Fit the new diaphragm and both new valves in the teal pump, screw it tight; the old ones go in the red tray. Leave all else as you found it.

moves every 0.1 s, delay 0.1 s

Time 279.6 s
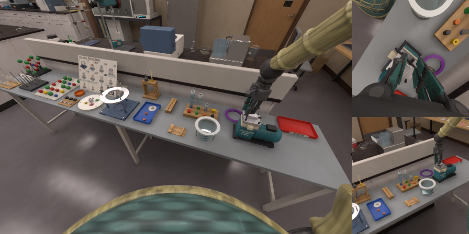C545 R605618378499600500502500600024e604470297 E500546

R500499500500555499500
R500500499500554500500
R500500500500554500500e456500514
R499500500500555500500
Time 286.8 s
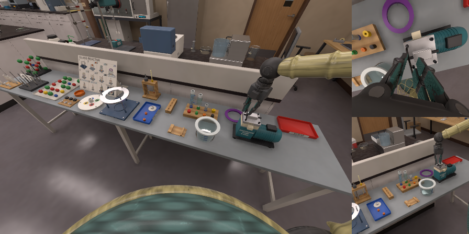C545 R605617378500600500545500411024e662511283 E500546

R500499499500554500500e485480503
R499500500500555500500
R499500500500555500500e480477504
R499499500500555499500e479477504
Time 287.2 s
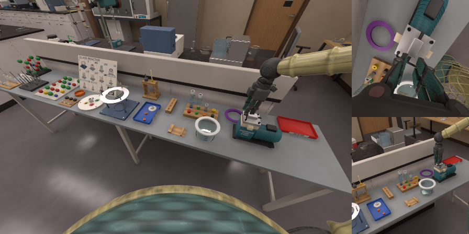C545 R605617378499600500465500406024e654501284 E500546

R499499499500555500500
R499499499500555500500
R500499500499555500500e469472508
R499499500499556500500
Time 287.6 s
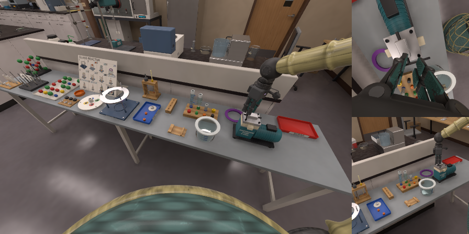C545 R605617378500600500412500453024e646492286 E500546

R499500500500556500500e465474508
R500499500500555499500
R500499500500555499500e460477510
R499499500500555500500
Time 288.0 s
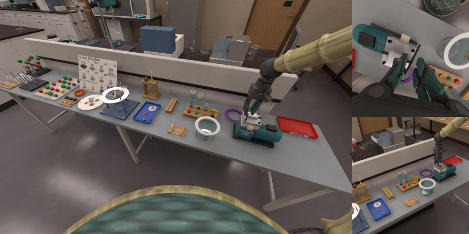C545 R605617378500600500406500534024e630481290 E500546

R499500500500555500500
R500500500500555500500e455482513
R499499500500555500500
R499499500500555500500e456488512
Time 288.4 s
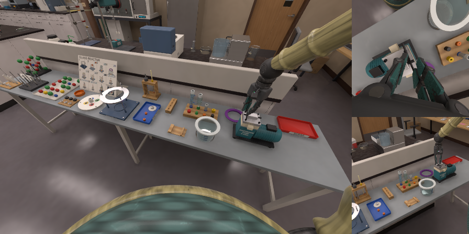C545 R606617378500600500461500592024e611472295 E500546

R500500500500555499500
R500500500500555500500e455493513
R499499500500554500500e457496512
R499499499500554500500
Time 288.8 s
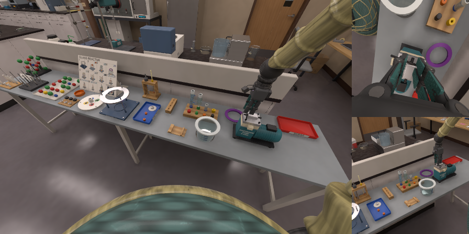C545 R606617378500600500543500591024e592468301 E500546

R500500499500555500500e456500514
R499500500500555499500
R500500500500555499500e456505515
R500500500500548500500e459507514
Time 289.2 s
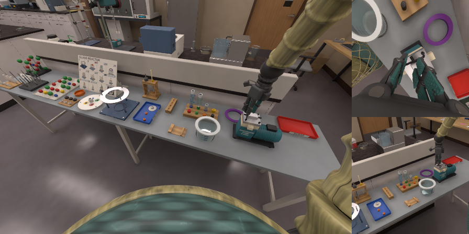C545 R605617378500600500595500530024e572468307 E500546

R500499499500539500500e451512517
R499500500500528500500e451514517
R498500501500517500500
R500500500500508500500
